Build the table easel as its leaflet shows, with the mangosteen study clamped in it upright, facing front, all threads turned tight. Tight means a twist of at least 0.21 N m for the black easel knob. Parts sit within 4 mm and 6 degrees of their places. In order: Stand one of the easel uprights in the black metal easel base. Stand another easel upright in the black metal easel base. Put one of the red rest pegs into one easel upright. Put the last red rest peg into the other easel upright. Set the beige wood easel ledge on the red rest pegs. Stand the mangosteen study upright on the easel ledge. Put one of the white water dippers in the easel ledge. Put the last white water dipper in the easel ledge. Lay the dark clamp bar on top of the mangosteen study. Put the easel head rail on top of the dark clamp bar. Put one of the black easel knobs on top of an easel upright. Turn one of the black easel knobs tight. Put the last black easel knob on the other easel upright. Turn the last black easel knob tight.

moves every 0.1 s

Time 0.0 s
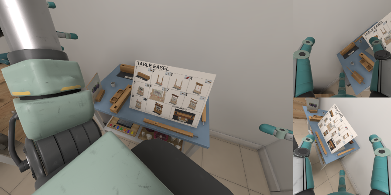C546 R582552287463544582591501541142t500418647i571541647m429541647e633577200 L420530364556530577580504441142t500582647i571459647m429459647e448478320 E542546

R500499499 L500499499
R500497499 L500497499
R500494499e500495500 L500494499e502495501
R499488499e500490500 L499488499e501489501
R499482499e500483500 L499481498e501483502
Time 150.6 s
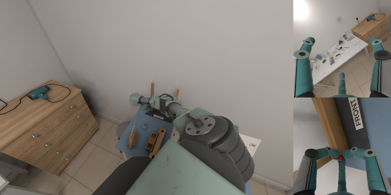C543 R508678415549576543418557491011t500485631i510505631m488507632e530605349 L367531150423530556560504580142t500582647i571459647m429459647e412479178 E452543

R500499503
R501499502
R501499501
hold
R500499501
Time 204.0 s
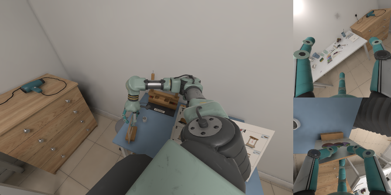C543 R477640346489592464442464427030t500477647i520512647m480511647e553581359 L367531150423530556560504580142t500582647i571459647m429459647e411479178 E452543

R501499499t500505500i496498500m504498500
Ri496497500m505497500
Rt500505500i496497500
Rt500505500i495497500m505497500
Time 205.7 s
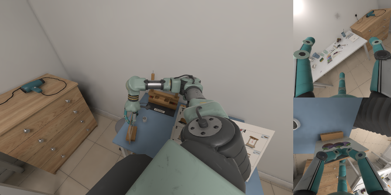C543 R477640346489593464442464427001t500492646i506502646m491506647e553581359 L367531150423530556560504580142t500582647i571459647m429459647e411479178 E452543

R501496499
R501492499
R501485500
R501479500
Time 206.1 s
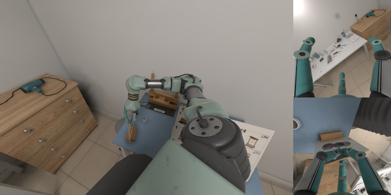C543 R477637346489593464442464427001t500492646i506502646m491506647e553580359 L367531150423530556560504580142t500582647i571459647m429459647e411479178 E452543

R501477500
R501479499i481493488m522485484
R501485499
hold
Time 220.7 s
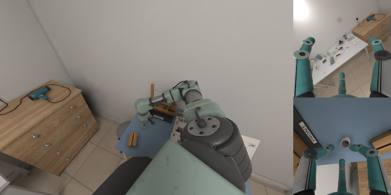C543 R496678375505598520404511474046t500469647i527516647m473515647e554586357 L367531150423530556560504580142t500582647i571459647m429459647e412479177 E452543

hold
R500499500
hold
hold
R501499500
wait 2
R501504499
R501510498
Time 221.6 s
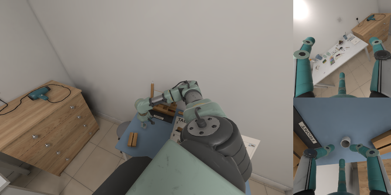C543 R496679375505598520404511474046t500469647i527516647m473515647e554586357 L367531150423530556560504580142t500582647i571459647m429459647e412479178 E452543

R501518498
R501523498
R501523498
R501519498
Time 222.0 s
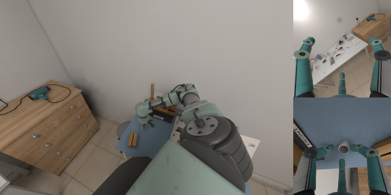C543 R496687374505598520404511474046t500469647i527516647m473515647e552590355 L367531150423530556560504580142t500582647i571459647m429459647e412479177 E452543

R501513499
R500509499
R500504499
hold
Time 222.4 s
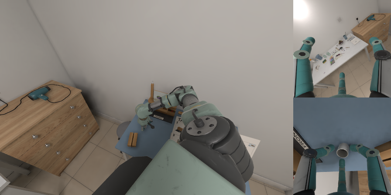C543 R496690374505598520404511474046t500469647i527516647m473515647e551593355 L367531150423530556560504580142t500582647i571459647m429459647e412479178 E452543

hold
Rt500505500i496498500m504498500
Rt500506500i496497500m505497500
Ri496497500
Rt500506500i496497500m505497500
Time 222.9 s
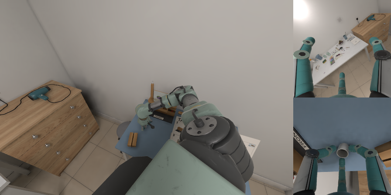C543 R496690374505598520404511474036t500474647i523513647m477513647e551593355 L367531150423530556560504580142t500582647i571459647m429459647e412479178 E452543

Rt500506500i496498500m505497500
Rt500506500i496498500m505497500
Rt500503500i495498500m505497500
Rt500503498i496497498m505498498
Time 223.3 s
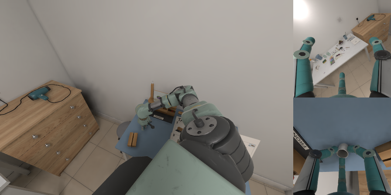C543 R496690374505598520404511474029t500479647i521512647m480511648e551593355 L367531150423530556560504580142t500582647i571459647m429459647e412479178 E452543

Rt500506497i492495496m509495496
Rt500507497i491495496m509495495
Rt500507497
Ri492496496
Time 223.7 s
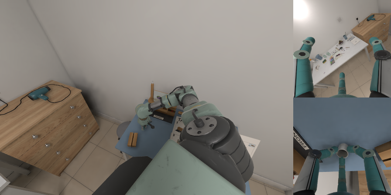C543 R496690374505598520404511474027t500479647i520511647m481511647e551593355 L367531150423530556560504580142t500582647i571459647m429459647e412479177 E452543

hold
R501496499i492495496
R501492499
R501484500
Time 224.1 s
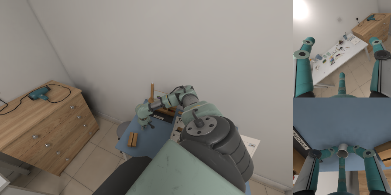C543 R496689374505598520404511474027t500480646i520511646m481511647e551592355 L367531150423530556560504580142t500582647i571459647m429459647e412479178 E452543

R500477500
R500474499
R501477499
R501484499
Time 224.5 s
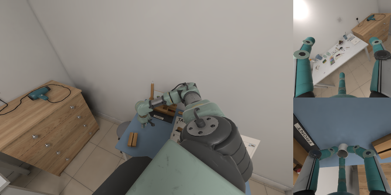C543 R496682374505598521404511474027t500480646i520511646m481511647e553588356 L367531150423530556560504580142t500582647i571459647m429459647e412479177 E452543

hold
hold
hold
R502493501
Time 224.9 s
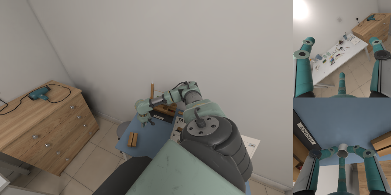C543 R496680374505598520404511474027t500480646i520511646m481511647e554587356 L367531150423530556560504580142t500582647i571459647m429459647e412479178 E452543

R503486503501501500500
R507474508502502500500
R510465513503502500500
R516458521504503499500
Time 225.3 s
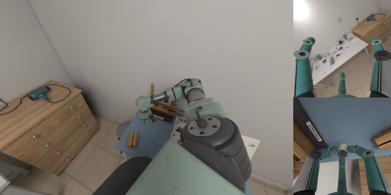C543 R498672378506597523404511476027t500480646i520511646m481511647e557583357 L367531150423530556560504580142t500582647i571459647m429459647e412479177 E452543

R521456527504504499500
R526459535504505499500
R529465539504505499500
R531474542505505499500
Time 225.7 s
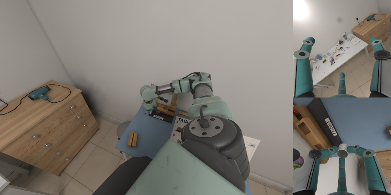C543 R507659390508596527403513482027t500480646i520511646m481511647e564575357 L367531150423530556560504580142t500582647i571459647m429459647e411479178 E452543

R531480543506505499500
R530488541506505499500
R528493537506505499500
R522501529505504499500
